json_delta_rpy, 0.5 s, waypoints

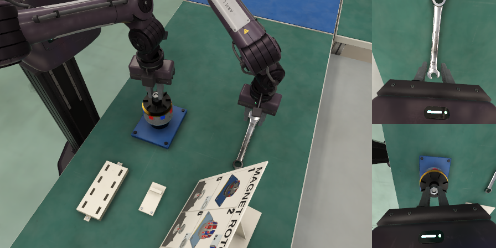R 394 51 153, 0 0 -100, 91 42 0, 18. L 643 214 53, 0 0 -100, -97 -24 0, 35. Base. Camera 812 -339 812, -35 45 -82, 79 61 -1

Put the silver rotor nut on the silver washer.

{"right": {"position": {"x": 0.9, "y": -0.1, "z": -1.8}, "rotation": {"roll": 0.0, "pitch": 0.0, "yaw": -64.3}, "grip": 0.13}, "left": {"position": {"x": 0.1, "y": 0.2, "z": 0.0}}, "base": {"forward": 0.0, "left": -0.1, "turn_left": 0.0}}
